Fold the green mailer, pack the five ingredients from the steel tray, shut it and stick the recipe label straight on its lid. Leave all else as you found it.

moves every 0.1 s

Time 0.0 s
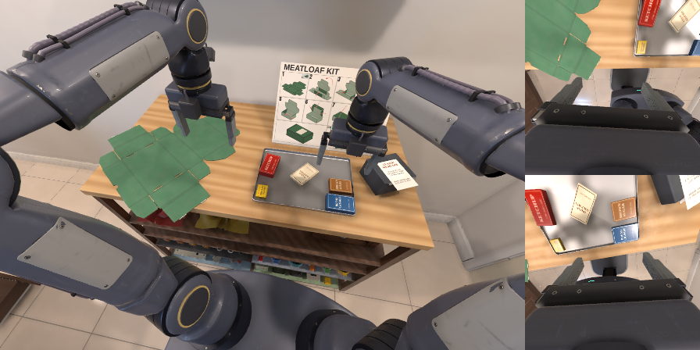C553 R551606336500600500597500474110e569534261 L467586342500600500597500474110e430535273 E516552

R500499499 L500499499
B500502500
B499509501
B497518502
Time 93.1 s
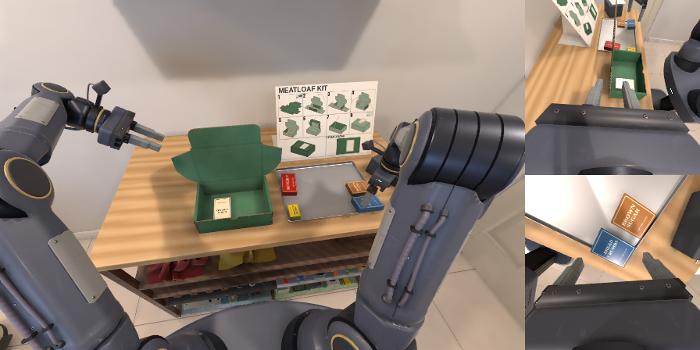C548 R590638354500600501579499561110e555541295 L428593363581557511515498401035e415552286 E492547

R500502497500541500500
R500504497500538501500e485505511
R500511498500524501500
R500518499500508500500
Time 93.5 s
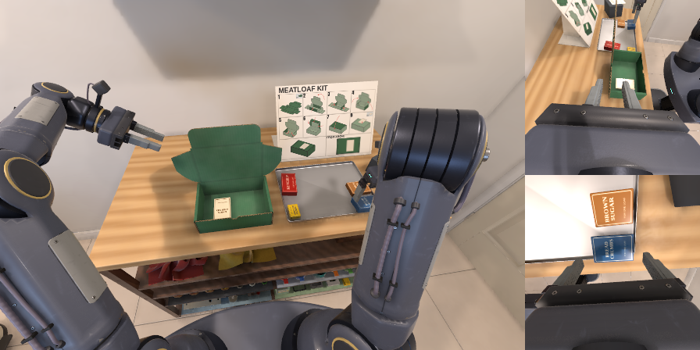C548 R590641354500600500599500514110e550542299 L428593363581557511515498401035e415552286 E492547

R500521499
R500520499
R500517499
R500513499500500500497
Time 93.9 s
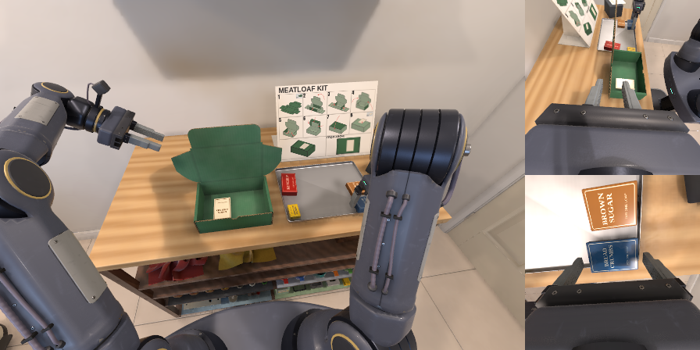C548 R590650353500600500599500514110e550545304 L428593363581557511515498401035e415552286 E492547

R500506499
hold
hold
R500499499500500500497
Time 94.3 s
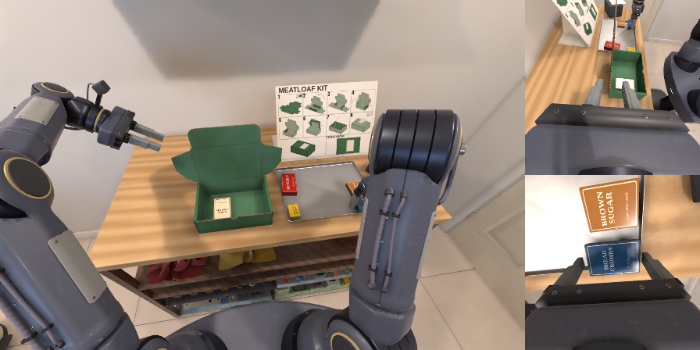C548 R590652353500600500599500514107e550546305 L428593363581557511515498401035e415552286 E492547

hold
R500500499501500500497
hold
R500499499500500500497
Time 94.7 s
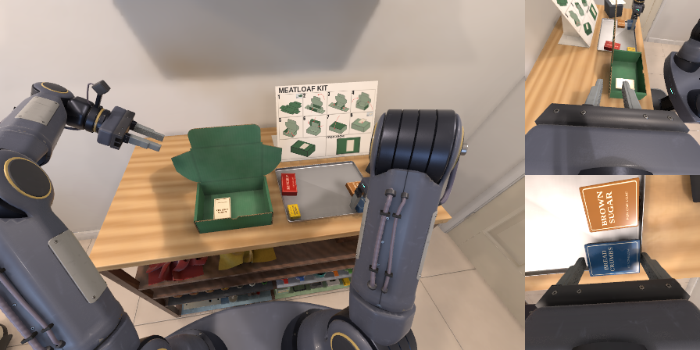C548 R590652353500600501599500513101e551546304 L428593363581557511515498401035e415552286 E492547

hold
R501499499500500500497
hold
R500500499500500500497
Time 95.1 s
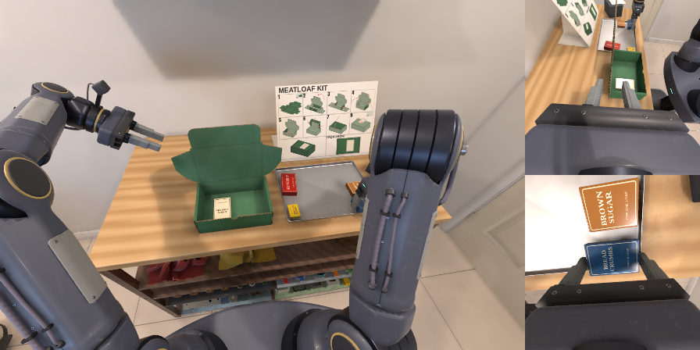C548 R590652353500600500599500513095e551546304 L428593363581557511515498401035e415552286 E492547

hold
R500499499500500500497
hold
R500499499500500500497
hold
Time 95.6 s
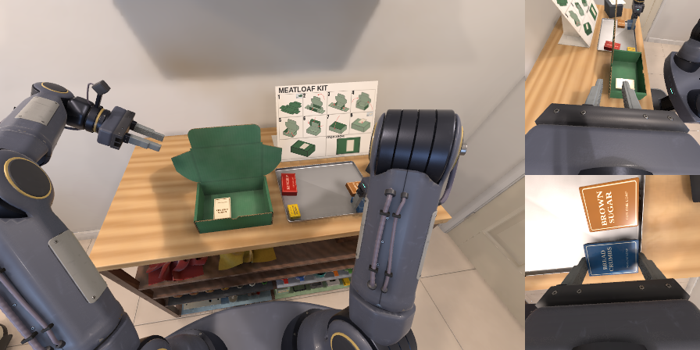C548 R590652353500600500599500513089e551546305 L428593363581557511515498401035e415552286 E492547

R500499499500500500497
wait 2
R500482499
R497465499501498500500
R486460499501491501500e496485475
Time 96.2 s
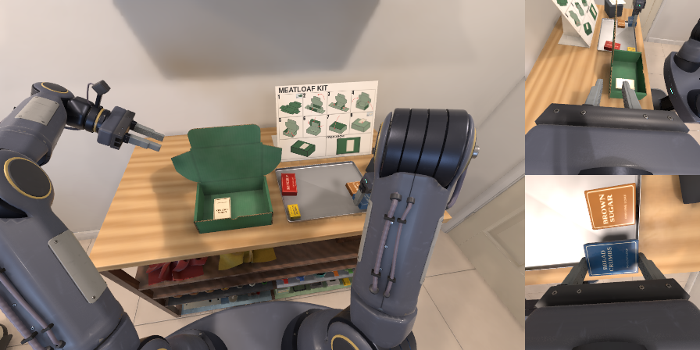C548 R590644353500600501599500515089e550543300 L428593363581557511515498401035e415552286 E492547

R474464500501483502500e496486474
R463476501502476502500e499488475 L499500499
R457488500502472503500e501491479
R455494500502470503500e502494484
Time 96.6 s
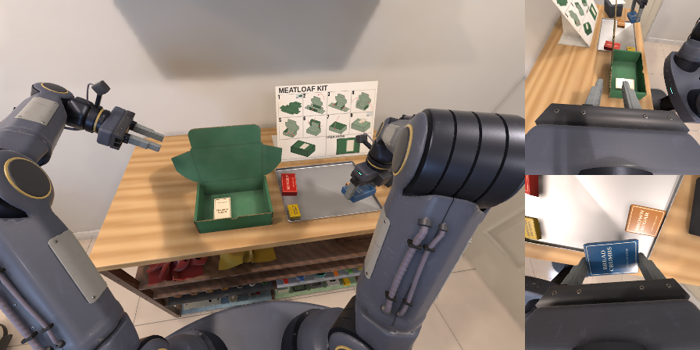C548 R575634354496600503588502547089e550537289 L428593363581557511515498401035e415552286 E492547

R455495500502470503500e502495488
R455495500503470504500e501497491
R455496500503470504500
R455496500502470503500
